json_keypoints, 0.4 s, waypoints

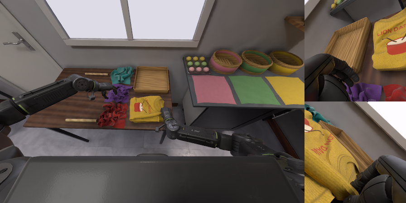R 432 -68 818, 42 7 -90, 89 14 43, 0, tips 13 30 106, 18 44 106, 3 41 106, -10 38 102, -23 40 92. L 496 261 932, 0 0 -100, -65 76 0, 44, tips 13 -11 104, 18 -68 105, 4 -68 105, -11 -68 102, -23 -70 92. Base. Head 0 58. Camera 122 1 1459, 53 0 -85, 0 -100 0
{"right": {"points": [381.3, -76.0, 926.5, 422.9, -69.2, 813.7, 440.8, -66.5, 822.3], "thumb": [12.8, 29.8, 105.9], "index": [18.2, 43.7, 106.0], "middle": [3.0, 40.9, 106.4], "ring": [-10.5, 37.9, 102.3], "little": [-23.2, 39.9, 91.9]}, "left": {"points": [496.1, 261.2, 1051.8, 475.1, 285.5, 931.9, 516.9, 237.1, 931.8], "thumb": [12.6, -11.2, 104.1], "index": [17.6, -67.7, 105.0], "middle": [3.5, -67.8, 105.1], "ring": [-10.7, -68.1, 102.3], "little": [-23.2, -69.6, 91.9]}, "base": [0.0, 0.0, 0.000], "head": [0.002, 1.011]}

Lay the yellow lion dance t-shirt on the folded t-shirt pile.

{"right": {"points": [378.5, -75.6, 930.0, 420.1, -69.6, 817.2, 438.0, -66.9, 825.7], "thumb": [14.7, 51.6, 98.2], "index": [16.4, 30.5, 101.0], "middle": [3.9, 34.5, 103.3], "ring": [-10.5, 38.5, 102.3], "little": [-23.0, 40.5, 91.8]}, "left": {"points": [496.0, 261.0, 1051.9, 475.1, 285.4, 932.0, 516.8, 237.0, 931.8], "thumb": [12.5, -11.3, 104.1], "index": [17.6, -67.6, 105.0], "middle": [3.3, -68.5, 104.5], "ring": [-10.8, -68.3, 102.3], "little": [-22.9, -69.5, 92.0]}, "base": [0.0, -0.2, 0.000], "head": [0.003, 1.010]}
